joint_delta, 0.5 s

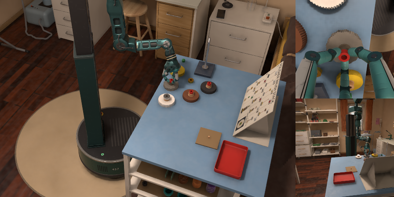R joints 9 -3 99 -33 -74 -122, 390 -107 52, 0 0 -100, -44 90 0, 18, tips 0 -18 152, 14 8 152, -15 9 152. Torso joints 763. Base. Camera 2 -1736 1545, 10 70 -70, 99 -14 1

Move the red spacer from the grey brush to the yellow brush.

R418523579509415449485t500508497i489494494m511494494 B500500500
